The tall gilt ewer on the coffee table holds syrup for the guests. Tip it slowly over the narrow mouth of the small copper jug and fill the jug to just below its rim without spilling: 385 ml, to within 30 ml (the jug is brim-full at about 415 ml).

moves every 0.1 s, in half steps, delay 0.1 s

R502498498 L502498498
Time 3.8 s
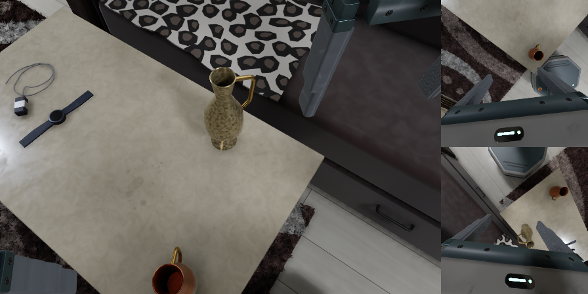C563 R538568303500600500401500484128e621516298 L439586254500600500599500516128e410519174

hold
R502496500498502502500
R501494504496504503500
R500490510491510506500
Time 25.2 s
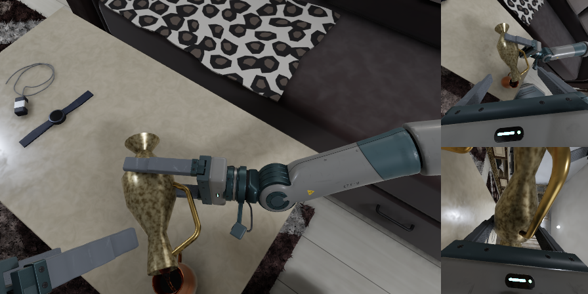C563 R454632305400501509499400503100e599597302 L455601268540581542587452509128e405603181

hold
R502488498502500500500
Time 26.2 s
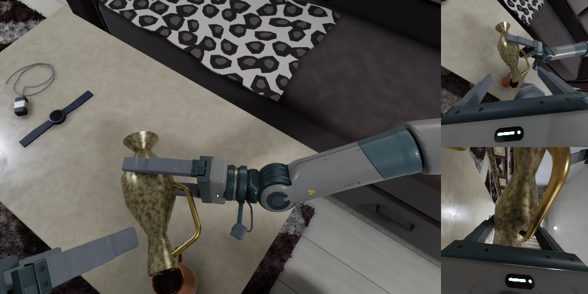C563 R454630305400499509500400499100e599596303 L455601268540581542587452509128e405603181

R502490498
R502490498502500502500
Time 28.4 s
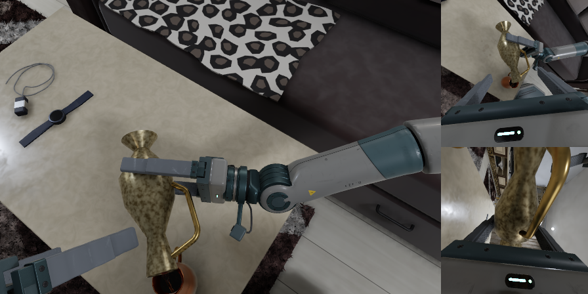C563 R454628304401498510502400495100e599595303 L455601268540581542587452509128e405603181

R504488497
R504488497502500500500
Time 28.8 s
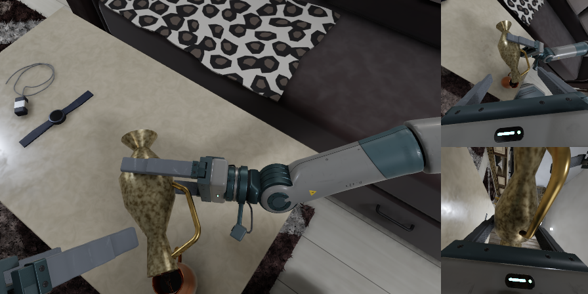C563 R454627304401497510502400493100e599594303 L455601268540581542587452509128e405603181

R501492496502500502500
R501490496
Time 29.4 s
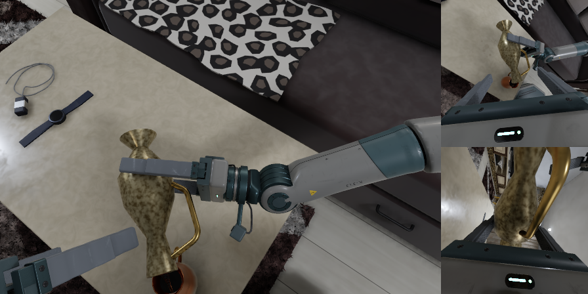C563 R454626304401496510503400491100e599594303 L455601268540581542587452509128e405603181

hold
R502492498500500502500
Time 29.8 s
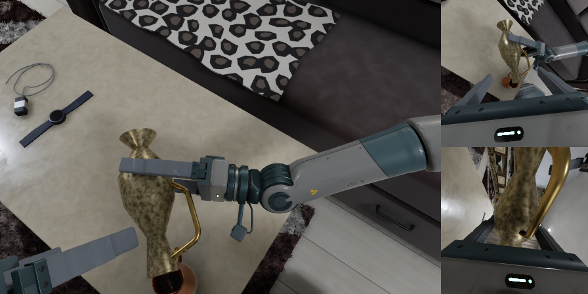C563 R454625304401496510503401490100e599594303 L455601268540581542587452509128e405603181

hold
R502496498
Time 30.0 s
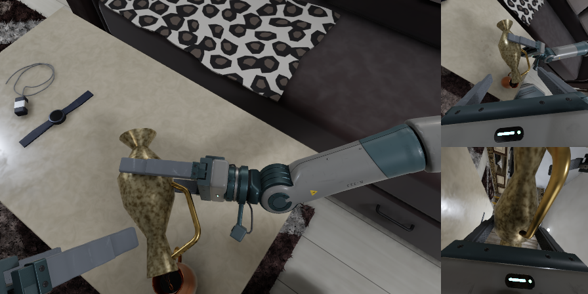C563 R454625304401496510503401489100e599594303 L455601268540581542587452509128e405603181

hold
hold
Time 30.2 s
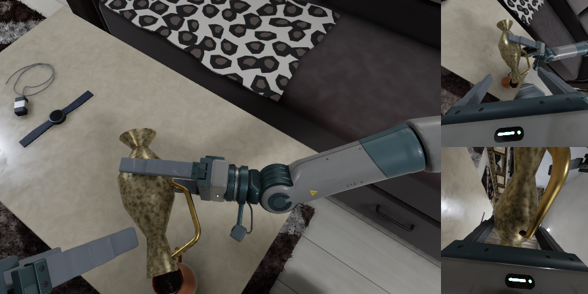C563 R454625304401496510503401489100e599594303 L455601268540581542587452509128e405603181

R502500500496500499500
R502506502491500497500
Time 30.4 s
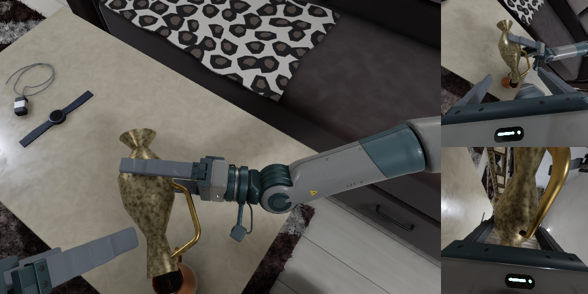C563 R454625304401496510503401489100e599594303 L455601268540581542587452509128e405603181

R501518504483500495500
R501530504477500494500e493514495
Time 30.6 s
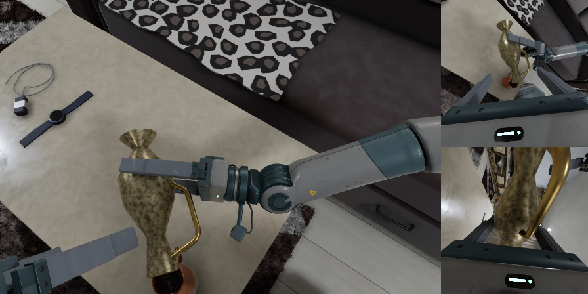C563 R454627304401497510502400492100e599595303 L455601268540581542587452509128e405603181

R501542504470500493500e495520493
R502550500466500492500e494526491
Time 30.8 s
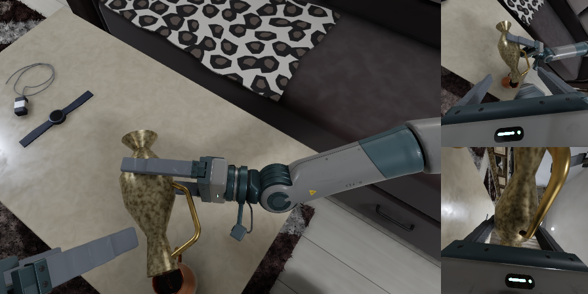C563 R454629305400499510501400497100e599596303 L455601268540581542587452509128e405603181

R503556495462500490500e498530490
R504558489460500491500e498532488
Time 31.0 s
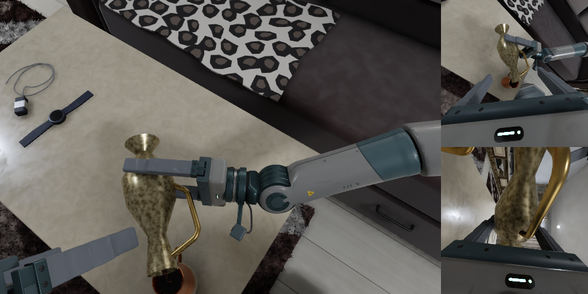C563 R454633305400502510499400506100e599597302 L455601268540581542587452509128e405603181

R506558485460500491500
R505554483462500490500
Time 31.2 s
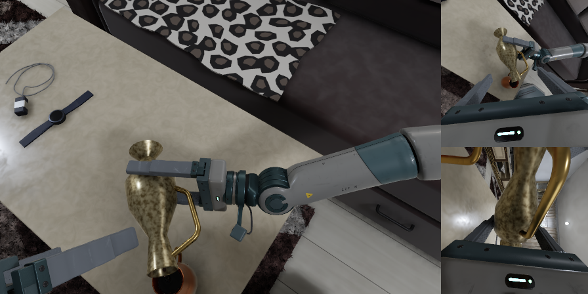C563 R454638304401506509496402517100e599600301 L455601268540581542587452509128e405603181

R506548485464500490500
R504538489468500491500
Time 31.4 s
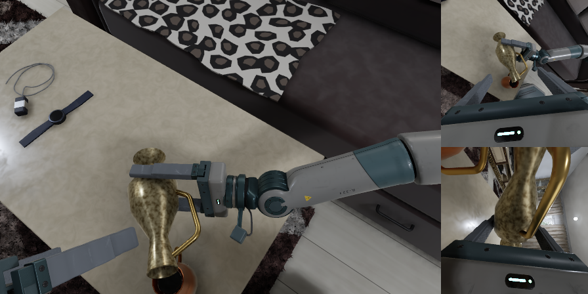C563 R454645303401510508493405530100e599604300 L455601268540581542587452509128e406603181

R505526491475500494500
R503514493483500497500
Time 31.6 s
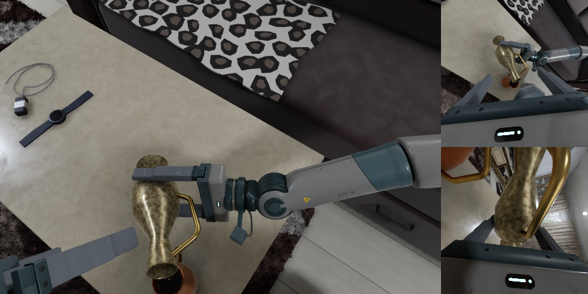C563 R455647302401513507491408537100e600605299 L455601268540581542587452509128e406603181

R504504497
R502500498496500499500
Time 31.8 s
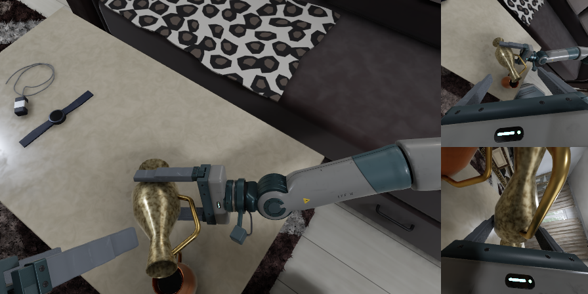C563 R455649302401515506489410543100e600606299 L455601268540581542587452509128e406603181

hold
hold
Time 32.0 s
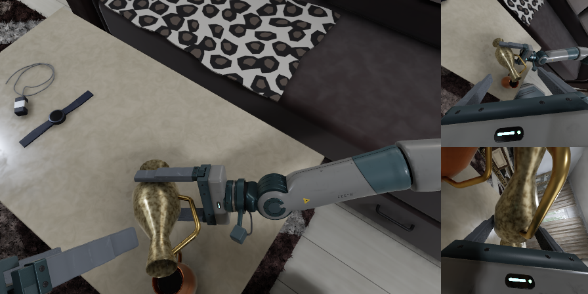C563 R455650302401515506489411544100e600607299 L455601268540581542587452509128e406603181

hold
hold
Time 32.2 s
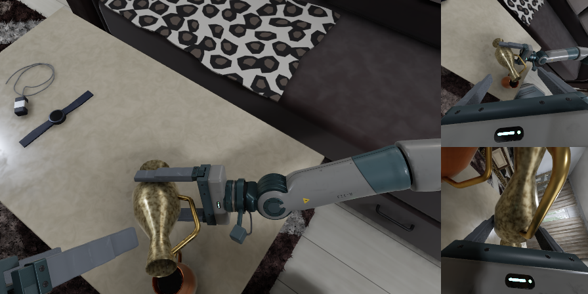C563 R455650302401515506489411544100e600607299 L455601268540581542587452509128e406603181

hold
hold
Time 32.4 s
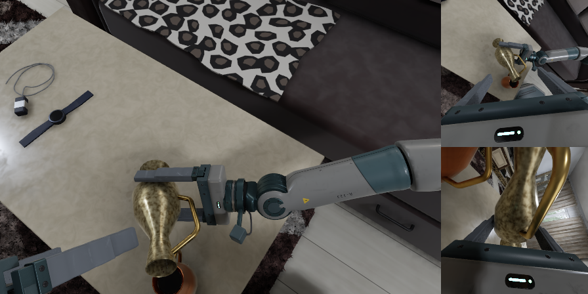C563 R455650302401515506489411544100e600607299 L455601268540581542587452509128e406603181

hold
hold
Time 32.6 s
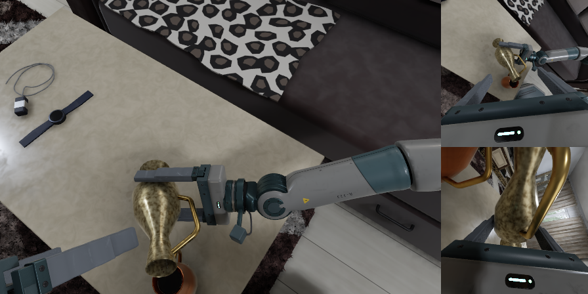C563 R455650302401515506489411544100e600607299 L455601268540581542587452509128e406603181

hold
hold
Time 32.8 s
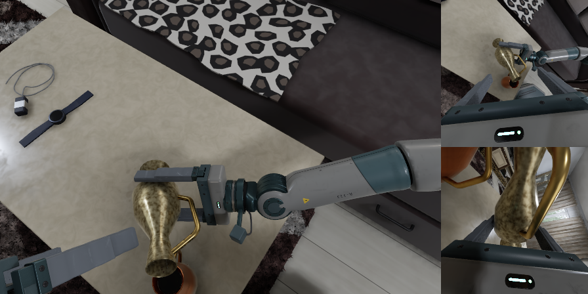C563 R455650302401515506489411544100e600607299 L455601268540581542587452509128e406603181

hold
hold
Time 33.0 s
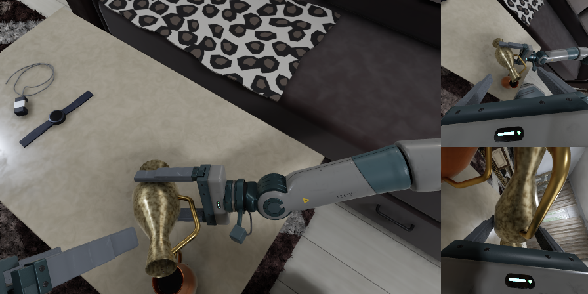C563 R455650302401515506489411544100e600607299 L455601268540581542587452509128e406603181

hold
R504492499496500499500
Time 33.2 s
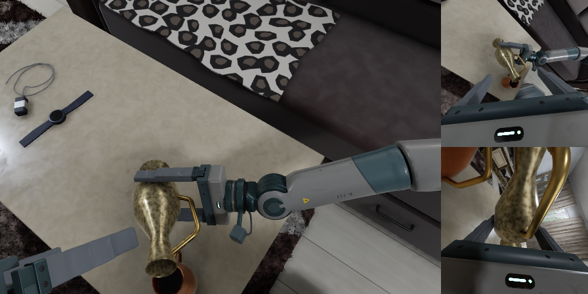C563 R455650302401515506489411544100e600607299 L455601268540581542587452509128e406603181

R505492503494500499500
R508490511487500498500
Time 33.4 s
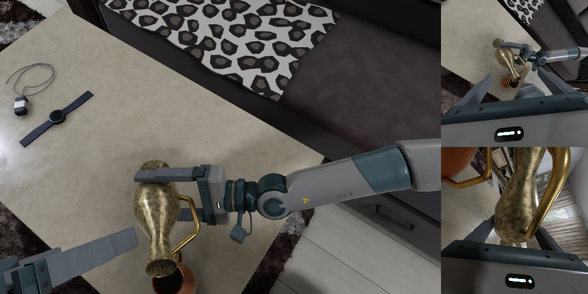C563 R455650302401516506489411544100e600606299 L455601268540581542587452509128e406603181

R511488518481500495500
R517488526472500493500
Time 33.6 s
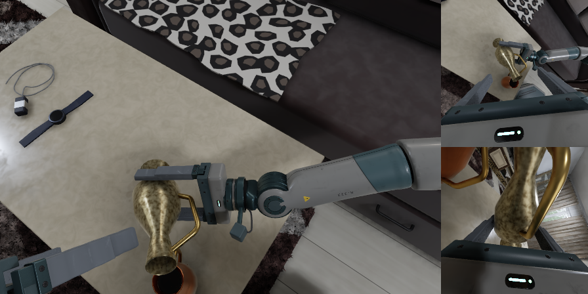C563 R455650303402517505488413548100e601607299 L455601268540581542587452509128e406603181

R521486531466500492500
R529490538462500492500
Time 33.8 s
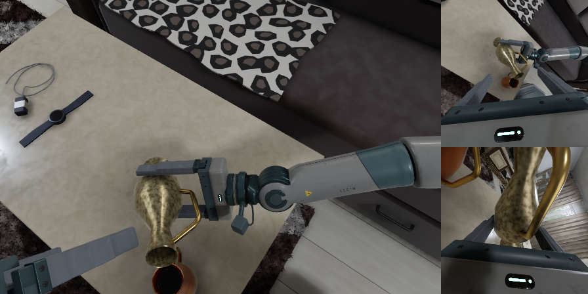C563 R456649304402519504486416553100e602607299 L455601268540581542587452509128e406603181

R533490541462500490500
R538492546460502491500
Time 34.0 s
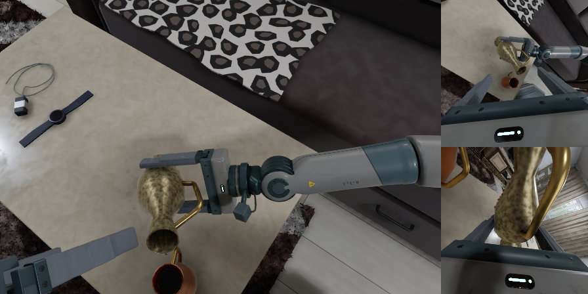C563 R458649307402522502484423561100e605610299 L455601268540581542587452509128e406603181

R541492548460502491500
R545494549460500491500
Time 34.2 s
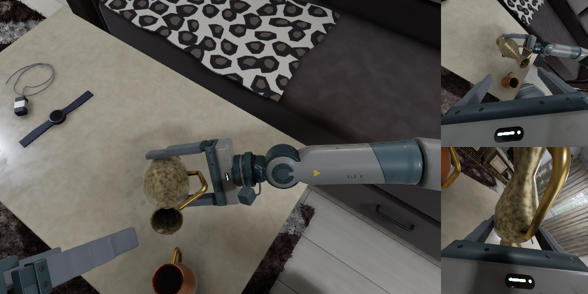C563 R461648312403526499481433572100e609614297 L455601268540581542587452509128e406603181

R550494554460500491500
R555492560460500491500
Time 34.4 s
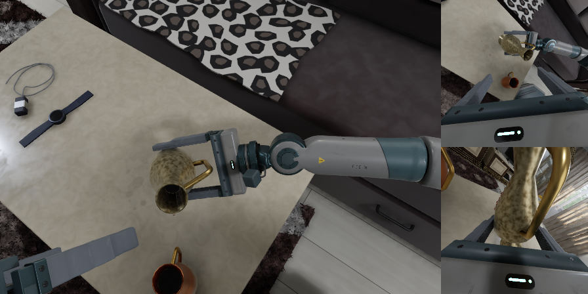C563 R464649315404528497480440578100e610615297 L455601268540581542587452509128e406603181

R558494565460500491500
R563496570460500491500
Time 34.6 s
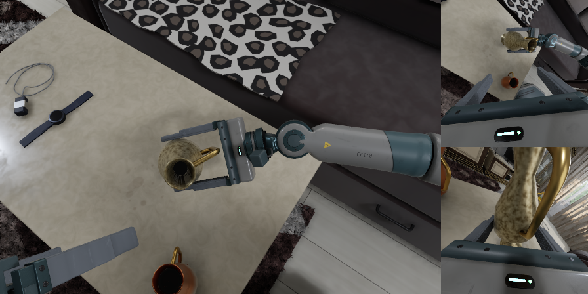C563 R469648321405530492478453585100e613615297 L455601268540581542587452509128e406603181

R565498574460500491500
R568502576460502491500
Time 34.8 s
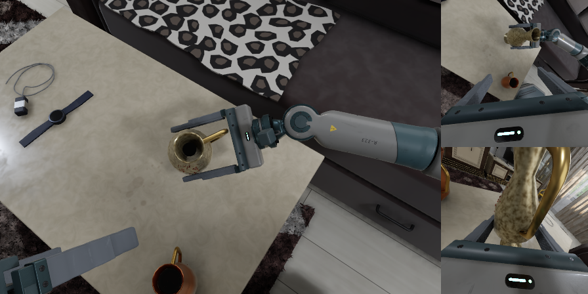C563 R475649327406532488476464590100e613615297 L455601268540581542587452509128e406603181

R568504576460502491500
R565508572460502491500
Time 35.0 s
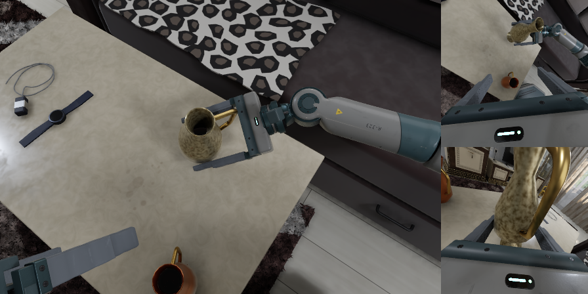C563 R479649332407533485476473593100e613614298 L455601268540581542587452509128e406603181

R560510569464500490500
R548510555470500493500
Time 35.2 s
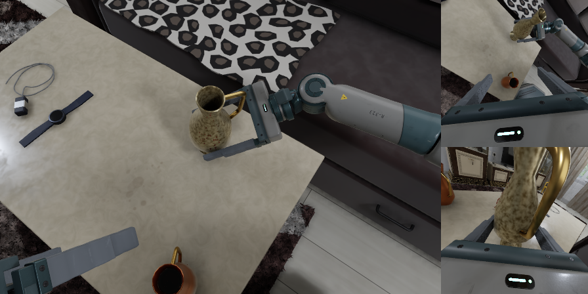C563 R484650339408533482475485596100e612613298 L455601268540581542587452509128e406603181

R535510539481500495500
R519516519489500496500
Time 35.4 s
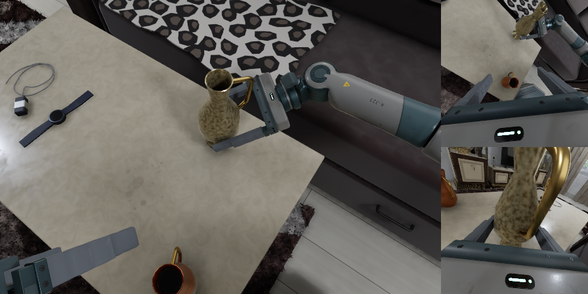C563 R489651344408534478475495597100e608611299 L455601268540581542587452509128e406603181

R509518507
R504520499
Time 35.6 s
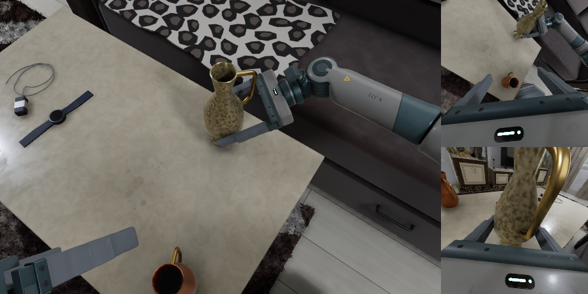C563 R491653346409534476475500597100e604610298 L455601268540581542587452509128e406603181

R504518499
R502512498
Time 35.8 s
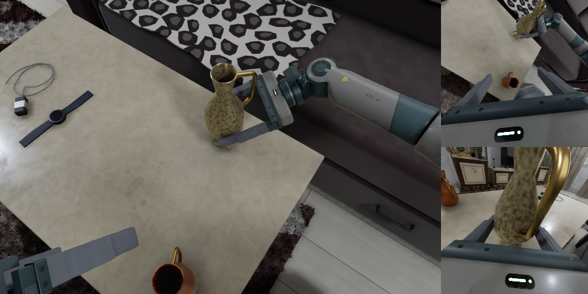C563 R491655347409534476475500597100e604610298 L455601268540581542587452509128e406603181

R502508498
hold
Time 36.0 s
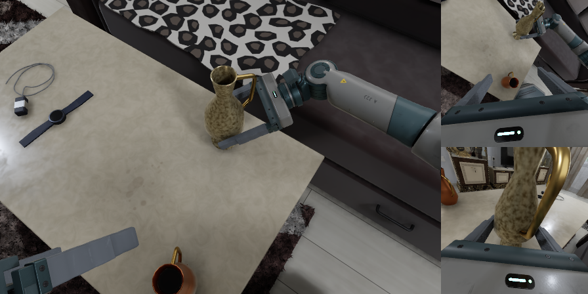C563 R491657347409534476475500597100e602611297 L455601268540581542587452509128e406603181

hold
hold
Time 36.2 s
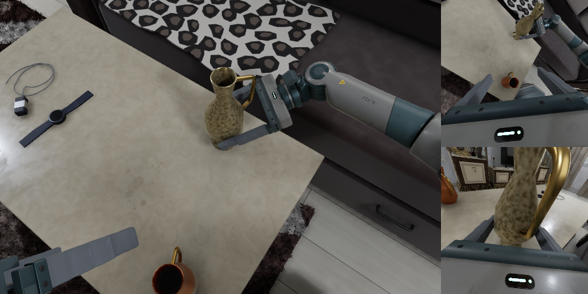C563 R491658347409534476475500597100e602611297 L455601268540581542587452509128e406603181

R502498498500500500528
R504496499
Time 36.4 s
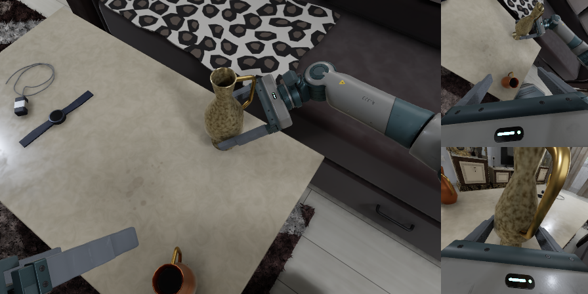C563 R491658347409534476475500597100e602611297 L455601268540581542587452509128e406603181

R516496501
R531488505
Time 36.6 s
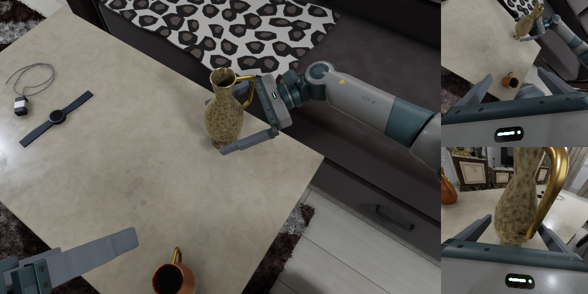C563 R491657347409534476475500597128e602611297 L455600268540581542587452509128e406603181

R559474512
R584460518
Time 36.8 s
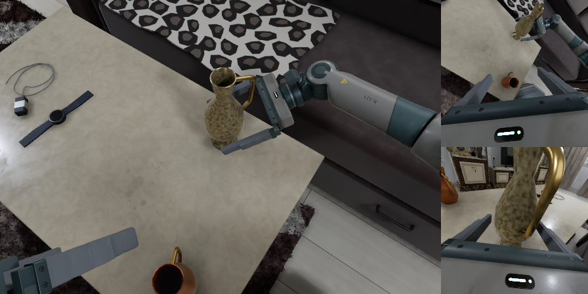C563 R492657347409534476475500597128e603611298 L455601268540581542587452509128e406603181

R601446523
R610436526
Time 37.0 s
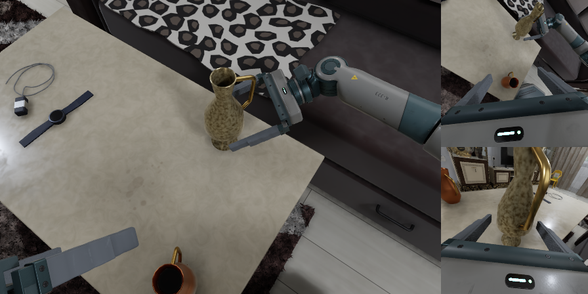C563 R498654349409534476475500597128e610610299 L455601268540581542587452509128e406603181

R608430524500500502500
R599428522
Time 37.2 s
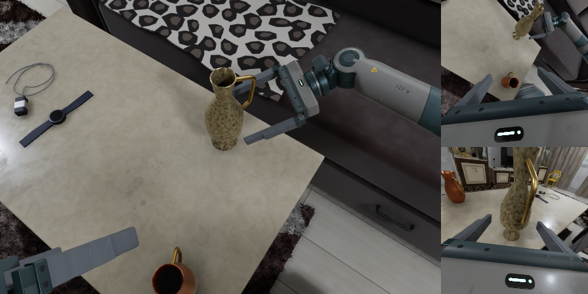C563 R509648352409535477475500597128e624608301 L455601268540581542587452509128e406603181

R578440515
R555454511
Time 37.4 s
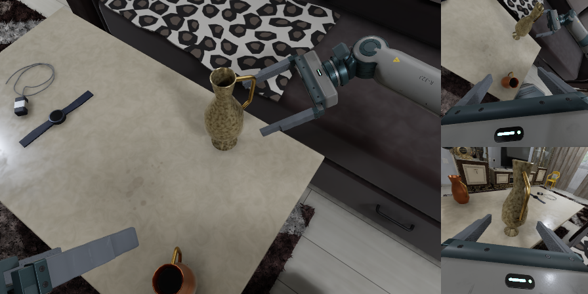C563 R516644353409534477475500597128e628607302 L455601268540581542587452509128e406603181

R532472507
hold
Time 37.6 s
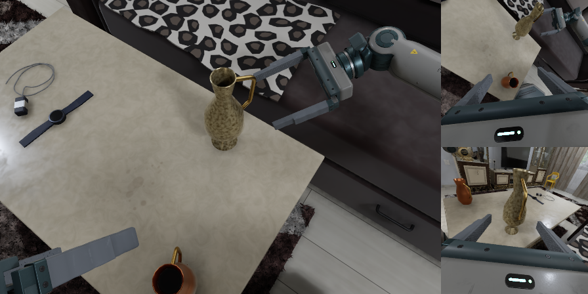C563 R521640354409534477475500597128e633605302 L455601268540581542587452509128e406603181

hold
hold
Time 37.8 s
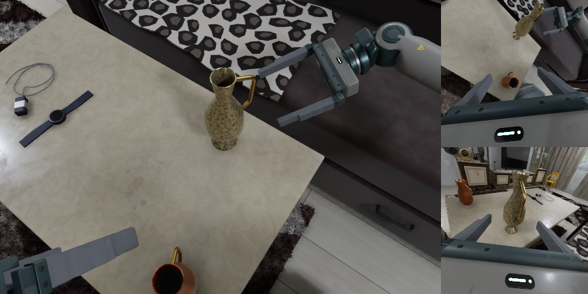C563 R523638355409534477475500597128e634604302 L455601268540581542587452509128e406603181

hold
hold
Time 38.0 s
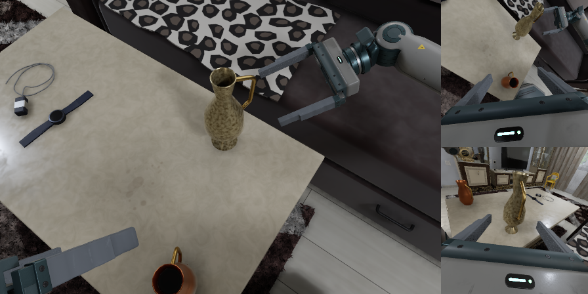C563 R523638355409534477475500597128e634604302 L455601268540581542587452509128e406603181

hold
hold
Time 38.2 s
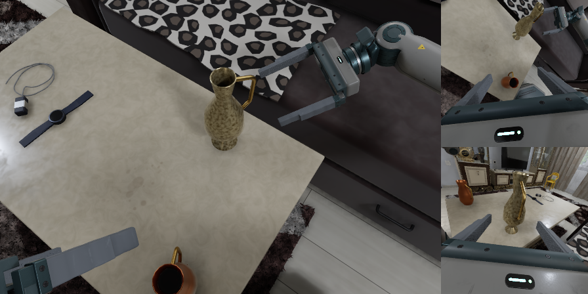C563 R523638355409534477475500597128e634604302 L455601268540581542587452509128e406603181

hold
hold
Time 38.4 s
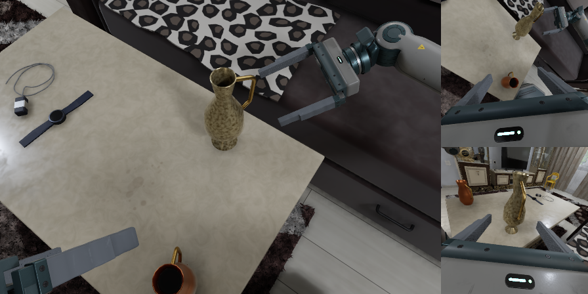C563 R523638355409534477475500597128e634604302 L455601268540581542587452509128e406603181

hold
hold
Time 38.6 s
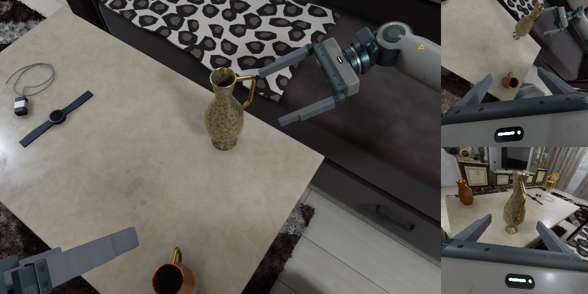C563 R523638355409534477475500597128e634604302 L455601268540581542587452509128e406603181

hold
hold
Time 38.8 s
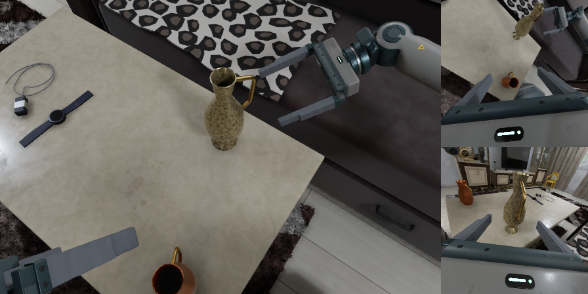C563 R523638355409534477475500597128e634604302 L455601268540581542587452509128e406603181

hold
hold
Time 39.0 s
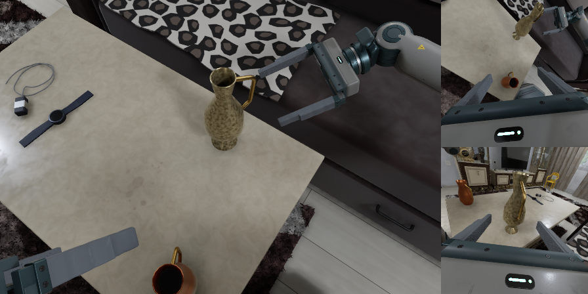C563 R523638355409534477475500597128e634604302 L455601268540581542587452509128e406603181

hold
hold
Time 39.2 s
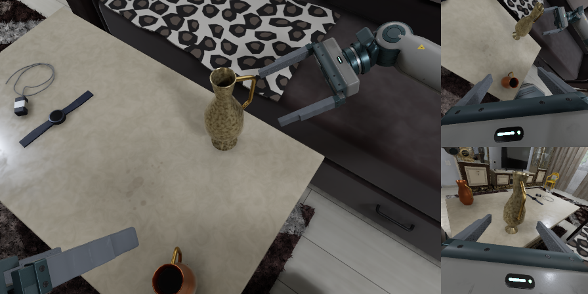C563 R523638355409534477475500597128e634604302 L455601268540581542587452509128e406603181

done
